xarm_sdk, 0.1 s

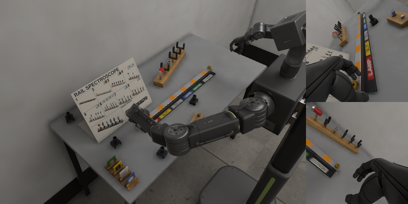R 440 -389 209, 1 -1 -100, 100 -3 1, 37, tips 13 15 105, 20 64 105, 6 64 105, -8 34 56, -18 33 50. L 529 344 84, 1 1 -100, -45 89 1, 37, tips 13 -14 105, 20 -64 105, 5 -64 105, -8 -34 53, -18 -33 47. Base. Camera -100 952 1113, 48 -52 -71, -73 -68 -1
right.set_servo_cartesian([440.5, -389.2, 209.1, 179.6, 0.4, 88.5])
right.set_gripper_position(386)
right.move_thumb(12.7, 14.7, 104.8)
right.move_index(20.1, 63.7, 105.0)
right.move_middle(5.6, 64.1, 105.5)
right.move_ring(-8.4, 33.9, 55.6)
right.move_little(-17.8, 32.7, 50.1)
left.set_servo_cartesian([528.7, 343.8, 83.8, 179.7, 0.9, -153.1])
left.set_gripper_position(395)
left.move_thumb(12.9, -14.0, 104.5)
left.move_index(20.0, -64.2, 105.0)
left.move_middle(4.8, -64.0, 105.2)
left.move_ring(-8.2, -34.1, 52.8)
left.move_little(-18.3, -33.0, 47.5)
base.move(0.0, 0.0, 0.0)

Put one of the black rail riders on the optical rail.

right.set_servo_cartesian([438.1, -390.2, 212.8, 179.9, 0.1, 90.0])
right.move_thumb(12.8, 14.7, 104.9)
right.move_ring(-8.5, 34.2, 55.3)
right.move_little(-17.5, 32.6, 50.1)
left.set_servo_cartesian([508.1, 349.0, 82.3, 179.8, 0.4, -149.1])
left.set_gripper_position(396)
left.move_index(20.1, -64.3, 105.0)
left.move_ring(-8.2, -34.0, 54.8)
left.move_little(-18.3, -33.0, 48.5)
